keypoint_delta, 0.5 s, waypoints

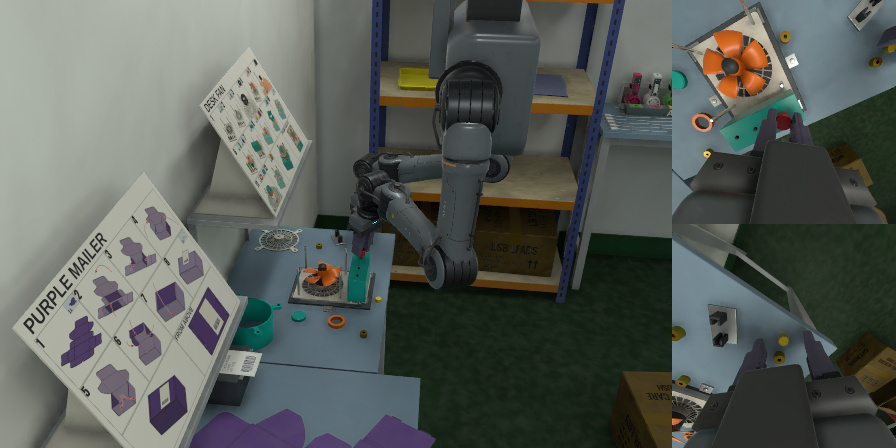R 90 1105 1830, 0 100 0, 80 0 60, 54. L 63 1019 1586, -15 98 15, 70 0 72, 22. Base. Camera 1134, 0 51 86, 100 0 0

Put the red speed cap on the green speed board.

R500500500 L500512500494501495503501505 B500500500
